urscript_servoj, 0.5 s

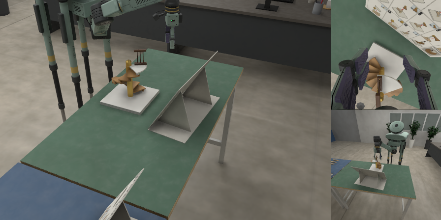R joints 44 122 -80 67 -63 110 166, 769 -40 319, 0 0 -100, 71 -71 0, 60. Torso joints 611. Base. Camera 1628 -1173 947, -50 64 -58, 78 62 1
servoj([0.7669, 2.1271, -1.3887, 1.1717, -1.0999, 1.9205, 2.9002])
rq_move(129)
set_torso([0.611])
set_base([0.000, 0.000, 0.0000])

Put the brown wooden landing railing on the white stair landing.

halt
